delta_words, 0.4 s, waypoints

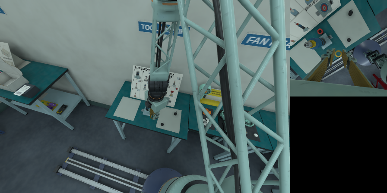R 59 728 393, 0 100 4, 51 4 -86, 33. Camera 864, 0 79 61, 100 0 0

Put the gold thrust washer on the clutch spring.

R left 34 up 95 away 54 tipnear 2 ccw 2 tipleft 1 close 4
